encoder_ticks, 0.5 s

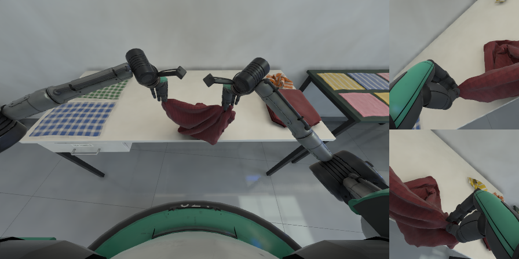R joints 37 32 -37 117 24 -95 45, 484 -126 1061, 1 0 -100, 100 -1 1, 0, tips 15 36 124, 22 48 125, 5 50 125, -13 47 122, -28 49 110. L joints 73 46 -75 108 46 -77 62, 517 126 1063, 0 1 -100, -100 1 0, 0, tips 17 -49 121, 16 -61 126, 4 -47 121, -12 -50 122, -28 -52 109. Torso joints 375. Base. Head 0 52. Camera 80 0 1425, 61 0 -79, 0 -100 0
2474,2412,1625,3376,2318,967,2557,0,15,36,124,22,48,125,5,50,125,-13,47,122,-28,49,110,2874,2568,1190,3281,2569,1168,2756,0,17,-49,121,16,-61,126,4,-47,121,-12,-50,122,-28,-52,109,375,0,0,2048,2048,2634

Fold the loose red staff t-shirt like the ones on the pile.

2473,2415,1627,3382,2324,965,2554,0,19,71,107,18,28,114,4,41,120,-13,47,122,-28,49,109,2874,2571,1191,3289,2569,1165,2759,0,19,-70,108,19,-37,117,5,-46,120,-12,-51,122,-28,-52,109,375,-22,0,2048,2048,2633
